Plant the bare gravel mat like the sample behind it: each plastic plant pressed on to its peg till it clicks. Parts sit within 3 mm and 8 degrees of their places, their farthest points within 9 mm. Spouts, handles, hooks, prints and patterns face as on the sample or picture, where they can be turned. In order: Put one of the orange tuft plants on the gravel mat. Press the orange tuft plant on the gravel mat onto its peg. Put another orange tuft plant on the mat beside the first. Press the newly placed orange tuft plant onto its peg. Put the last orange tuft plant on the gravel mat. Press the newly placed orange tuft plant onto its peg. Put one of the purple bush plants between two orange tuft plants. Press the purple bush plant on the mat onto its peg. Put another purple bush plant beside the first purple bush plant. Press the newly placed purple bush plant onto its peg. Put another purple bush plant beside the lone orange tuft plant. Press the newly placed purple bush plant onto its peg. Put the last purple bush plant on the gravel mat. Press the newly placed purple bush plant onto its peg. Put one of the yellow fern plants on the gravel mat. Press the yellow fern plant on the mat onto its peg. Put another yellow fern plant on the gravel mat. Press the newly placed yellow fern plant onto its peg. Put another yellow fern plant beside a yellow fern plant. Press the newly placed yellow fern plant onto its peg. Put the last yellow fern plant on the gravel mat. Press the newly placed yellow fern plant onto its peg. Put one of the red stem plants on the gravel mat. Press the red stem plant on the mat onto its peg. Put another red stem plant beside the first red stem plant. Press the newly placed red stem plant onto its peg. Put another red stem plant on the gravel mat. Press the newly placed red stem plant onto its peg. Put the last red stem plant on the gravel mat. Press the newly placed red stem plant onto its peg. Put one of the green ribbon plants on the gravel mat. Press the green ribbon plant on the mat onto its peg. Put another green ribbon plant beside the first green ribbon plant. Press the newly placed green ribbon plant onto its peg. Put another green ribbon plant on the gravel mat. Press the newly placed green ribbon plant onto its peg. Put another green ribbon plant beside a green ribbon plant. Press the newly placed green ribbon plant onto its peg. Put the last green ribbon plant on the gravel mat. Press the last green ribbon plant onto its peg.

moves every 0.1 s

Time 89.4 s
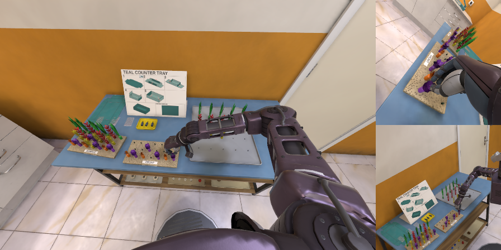C550 R480637325500600500401500516005t513530605i520547605m505549605r491534555l482533550e566571315 E488550

R500506499t500503499i500499500m500499500r501500500l500501500
R499508499t500507498i499497500m500496499r500500499l500500499
R499511499t501509497i499496499m500495498r500500497l501500498
R499513499t501510496i499495498m500495498l501500498
R501513499t501504499i500498499m500499500l501500498
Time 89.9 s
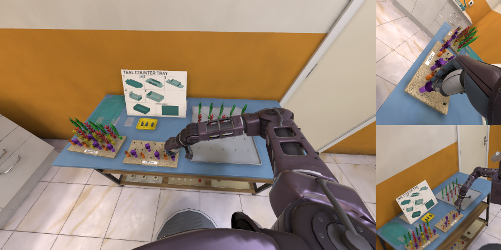C549 R480640325499600500401499515000t512535603i519545605m505544603r491534553l482533548e565573315 E488550

R500513500t501503499m500501501r500500498l500500498
Rr500501498
Rl500501499
Rl500501499
hold
R501511500
R500506500
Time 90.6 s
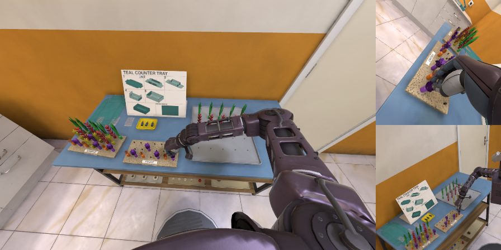C549 R480640325499600501401499515000t512536602i520545605m505543603r492535550l482534546e565574316 E488550

R501499501
R501491502t501498501i500502500m500505502r500500501l500500501
R504483505499501500500t500490502i501509501m500511502r500499502l500499503e505485502
R511477512500503500500t500484502i500513501m500514501r500498503
R520474521500505500500t500485501i500512501r500498503l501499503
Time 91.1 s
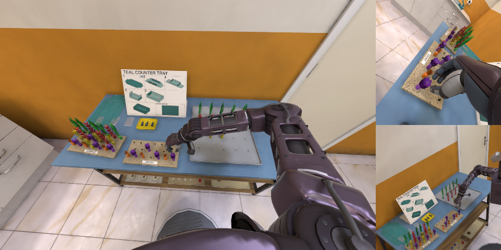C550 R483633328500600500402500518017t513526604i520555605m505555605r492533553l482533548e568569315 E488550

R529476531500506500500r500500502
R534480538500507500500i500503500
R536486541500508500500r500501501l500500501
R537490542500508500500
R537494542500508500500r500500501
